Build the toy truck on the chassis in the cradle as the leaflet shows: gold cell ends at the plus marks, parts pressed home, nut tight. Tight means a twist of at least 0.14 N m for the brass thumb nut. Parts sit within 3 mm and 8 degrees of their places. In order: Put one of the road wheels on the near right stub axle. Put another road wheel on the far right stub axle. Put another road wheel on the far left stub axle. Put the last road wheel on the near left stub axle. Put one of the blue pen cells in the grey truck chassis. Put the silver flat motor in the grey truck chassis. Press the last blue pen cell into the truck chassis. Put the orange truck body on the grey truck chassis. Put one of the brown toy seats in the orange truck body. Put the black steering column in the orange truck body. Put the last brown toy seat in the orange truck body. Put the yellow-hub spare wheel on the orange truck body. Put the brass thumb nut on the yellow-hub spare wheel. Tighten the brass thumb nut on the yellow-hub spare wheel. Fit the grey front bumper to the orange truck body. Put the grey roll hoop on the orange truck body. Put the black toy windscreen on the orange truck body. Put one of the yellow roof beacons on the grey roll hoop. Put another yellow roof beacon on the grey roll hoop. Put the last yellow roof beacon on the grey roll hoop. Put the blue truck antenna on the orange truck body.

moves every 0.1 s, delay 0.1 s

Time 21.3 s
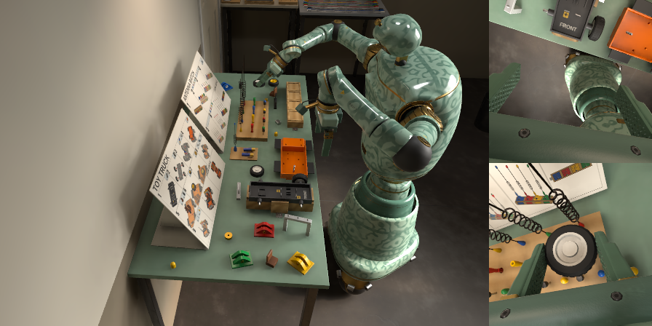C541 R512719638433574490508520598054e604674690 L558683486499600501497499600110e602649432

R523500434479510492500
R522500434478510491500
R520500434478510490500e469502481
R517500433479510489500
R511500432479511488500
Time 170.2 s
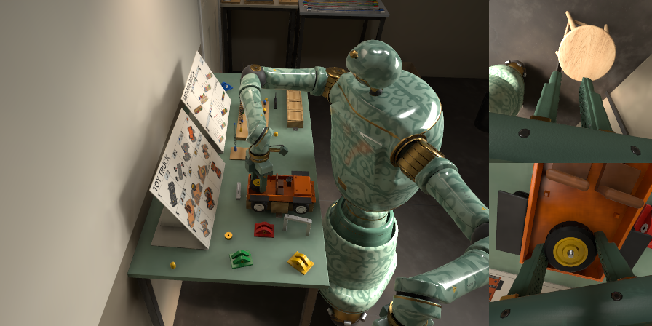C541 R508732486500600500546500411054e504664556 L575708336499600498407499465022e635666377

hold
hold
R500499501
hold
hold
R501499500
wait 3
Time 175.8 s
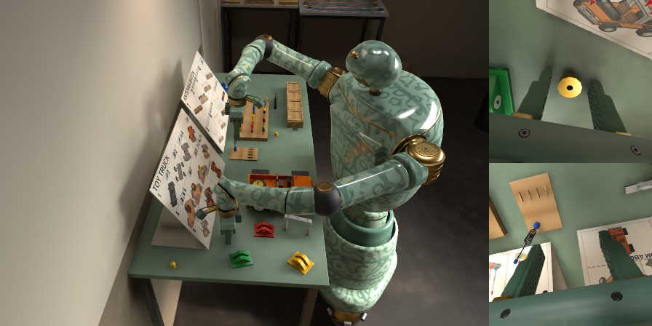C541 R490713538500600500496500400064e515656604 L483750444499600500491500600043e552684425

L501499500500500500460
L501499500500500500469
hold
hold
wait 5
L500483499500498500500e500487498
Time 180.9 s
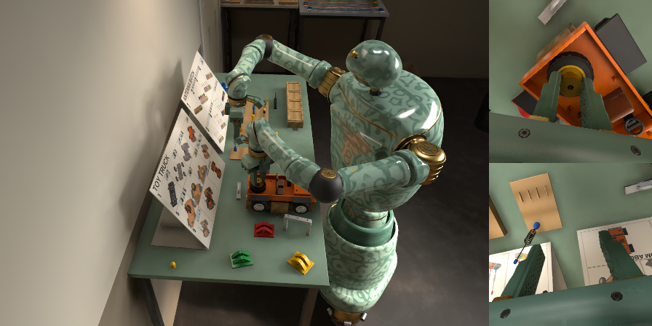C541 R489713538500600500496500400064e515656604 L508726485500600500588499547023e551674427

L501500501500502500500
hold
hold
L501500500500500500510
hold
L500500500
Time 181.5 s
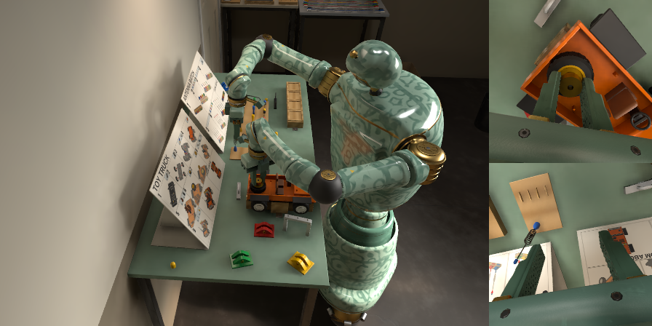C541 R489713538500600500496500400064e515656604 L508726485500600500589500545033e551674427

hold
L501499500500497500500
L501499500500478500500
L501498500500458500500
L501498500500448500500
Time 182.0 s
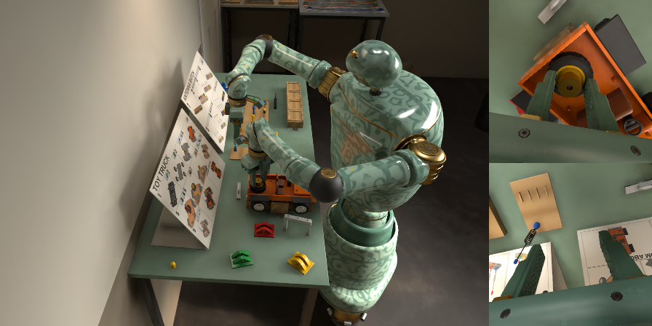C541 R489713538500600500496500400064e515656604 L508726485501600500571499570033e551670427

L500499499500447500500
L500500499500447500500
L501499500500446500500
L501499500500446500500
L501499500500447500500
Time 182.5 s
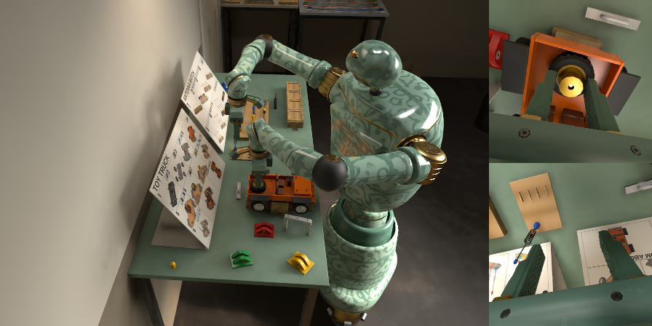C541 R489713538500600500496500400064e515656604 L508726485500600501491499600033e552662428

L500499500499447500500
L500499500499447500500
L500499500500446500500
L501499500500450500500
L501499500500469500500
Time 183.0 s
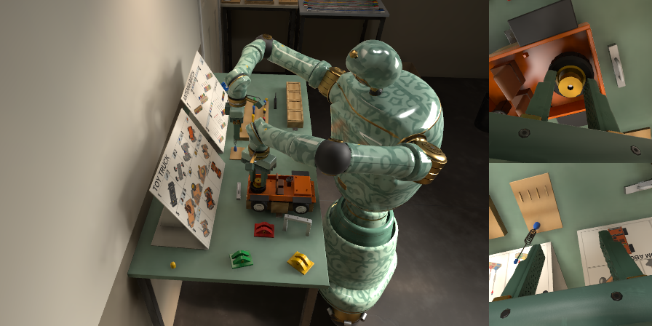C541 R489713538500600500496500400064e515656604 L508726485500600501409500541033e553650433

L501499500500488500500
hold
hold
L500499500500501500467
hold
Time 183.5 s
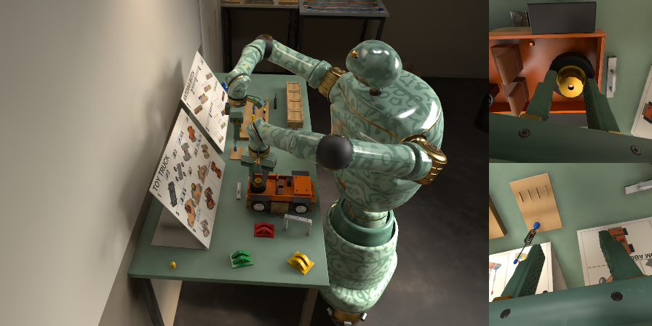C541 R489713538500600500496500400064e515656604 L508726485500600501405500531033e554649433

hold
hold
L501500500500503501500
L501500500500522501500
L501500500500542500500
L500500501501552500500
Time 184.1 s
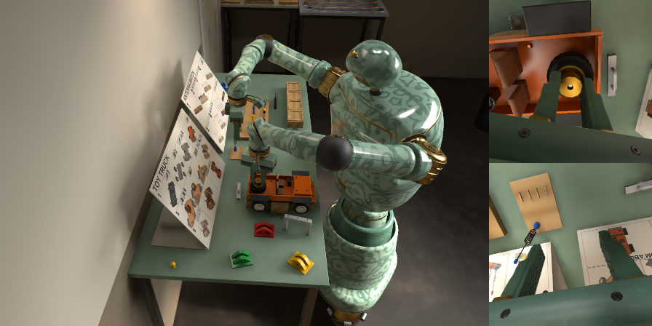C541 R489713538500600500496500400064e515656604 L508726485500600500410500543023e554650432

L501500501501553500500
L501500500500554500500
L501500500501554500500
L501500500501554500500
L501500501500554500500
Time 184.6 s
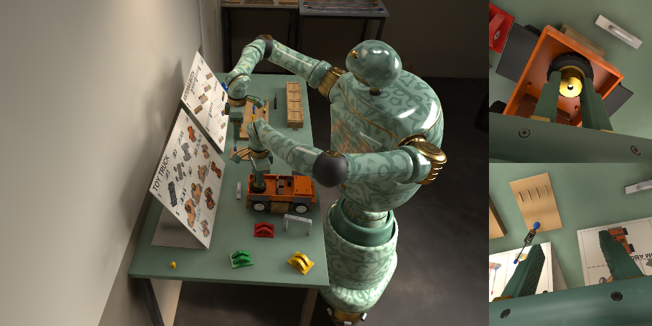C541 R489713538500600500496500400064e515656604 L508726485500600501483499599023e552661428

L501500501500554500500
L501500501501553500500
L501500500501554500500
L501500500501550500500
L501500500501532500500
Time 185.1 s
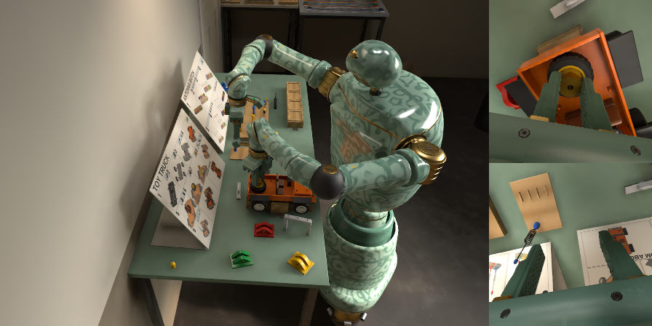C541 R489713538500600500496500400064e515656604 L508726485500600500573500569023e551670427

L501500500500512500500
hold
hold
hold
L501500500500500499510
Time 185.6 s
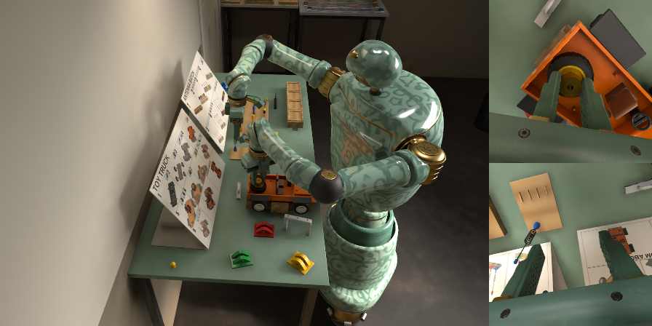C541 R489713538500600500496500400064e515656604 L508726485500600500589500545023e551673426

hold
hold
hold
L500499500500496500500
L500499500500478500500
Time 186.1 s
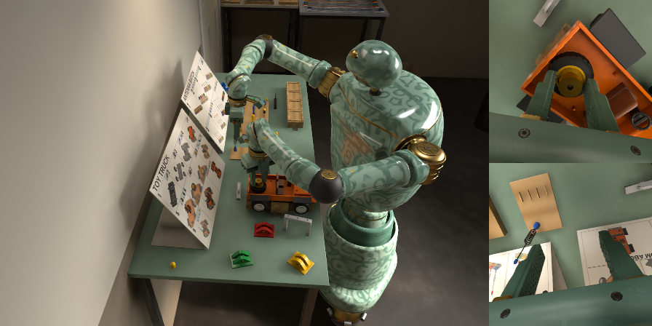C541 R489713538500600500496500400064e515656604 L508726485500600501589499546033e551673427

L501499500500459500500
L501499500500449500500
L500499500500446500500
L500499500500446500500e501484503
L501499500499447500500
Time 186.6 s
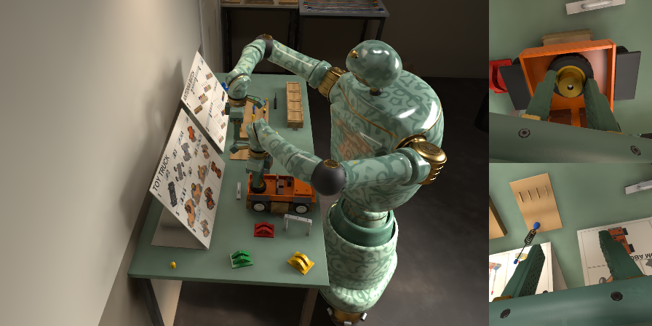C541 R489713538500600500496500400064e515656604 L508726485500600501530499595033e552666427

L501499500499447500500
R501500500 L501499500500446500500
L500499500500446500500
L500499500500446500500
L500499500500447500500
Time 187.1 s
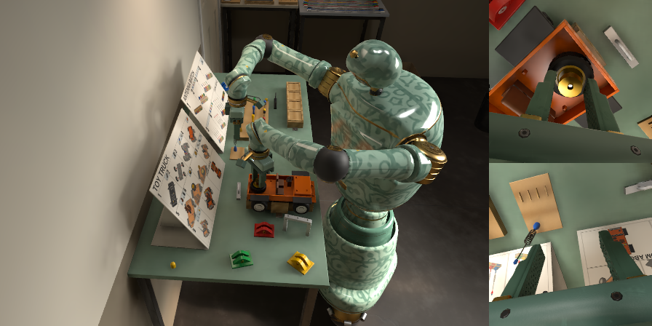C541 R490713537500600500496500400064e515656604 L508726485500600500437500578033e553656430

L501499500500451500500
L501499500500468500500
hold
hold
hold
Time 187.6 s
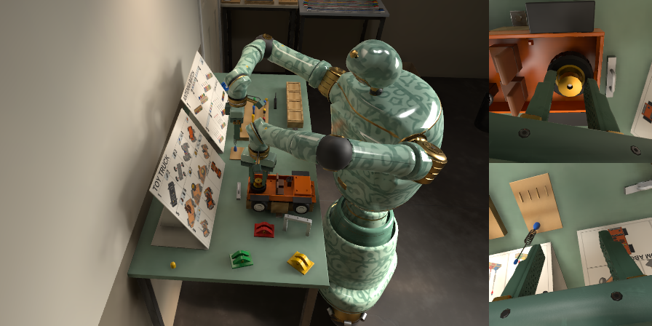C541 R490713538500600500496500400064e515656604 L508726485500600501405500531033e554649433

L501500500500500500467
hold
hold
hold
L501500500500512500500
L501500500500533500500
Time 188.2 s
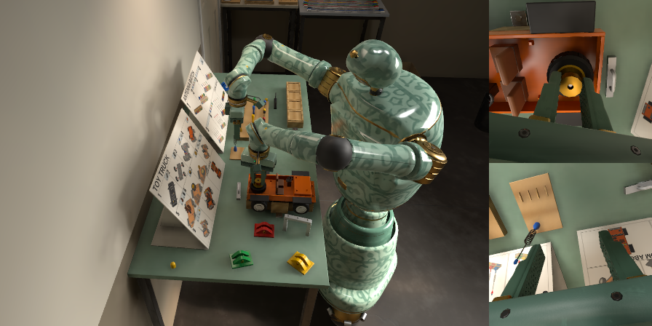C541 R490713538500600500496500400064e515656604 L508726485500600501405500531023e554650433

L501500500500548500500
L500500500500553500500
L500500500501554500500
L500500500501554500500
L501500500501554501500
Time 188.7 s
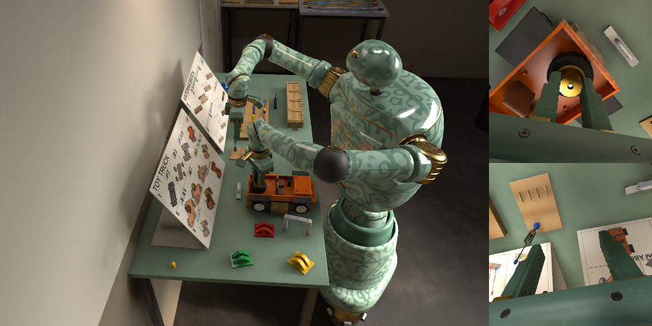C541 R490713538500600500496500400064e515656604 L508726485501600501455500589023e552658429

L501500501501554501500
L501500501501554500500
L500500501501553500500
L500500500501553500500
L501500500501554500500
